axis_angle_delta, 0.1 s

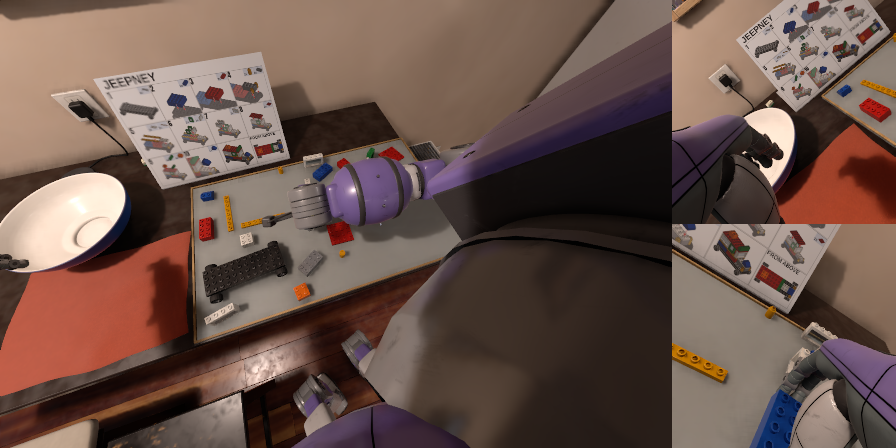R 411 -195 58, 0 0 -100, 84 -54 0, 57, tips 15 10 125, 24 82 125, 6 82 125, -10 42 57. L 515 309 222, 0 0 -100, -87 50 0, 96, tips 15 12 123, 21 -106 124, 4 -106 125, -13 -107 122. Base. Head -41 61. Camera 122 -43 579, 37 -32 -87, -66 -75 0

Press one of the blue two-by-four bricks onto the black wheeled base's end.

right position: 0.1 1.3 0.8; rotation: 0.00 0.00 1.00 0.8; gripper: 4.2; thumb: 0.4 4.6 -1.3; index: -0.2 -2.5 -0.5; middle: -0.1 -2.4 -0.7; ring: 0.0 0.1 -0.2
base: 0.0 0.0 0.0
